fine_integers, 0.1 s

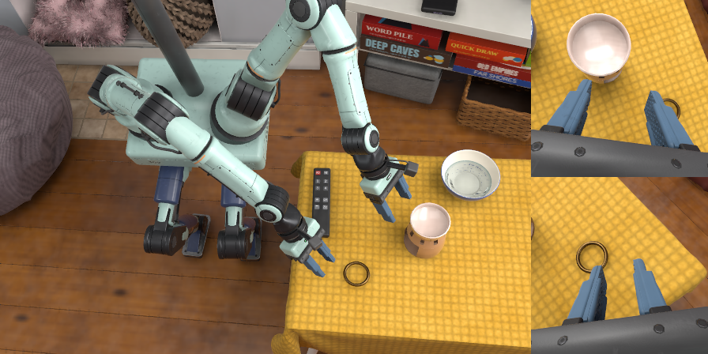R 290 369 565, 28 51 -82, 87 -50 -2, 34. L 154 535 627, 24 43 -87, 86 -51 -1, 64. Camera 814 410 1893, -49 -13 -86, -11 99 -9
28974,36939,56499,-23623,-13522,-7372,3387,15386,53464,62692,-24431,-13924,-6359,6400

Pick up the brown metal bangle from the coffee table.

27957,40812,54150,-23924,-14342,-6601,3387,12170,56248,65792,-23675,-14896,-6157,6400
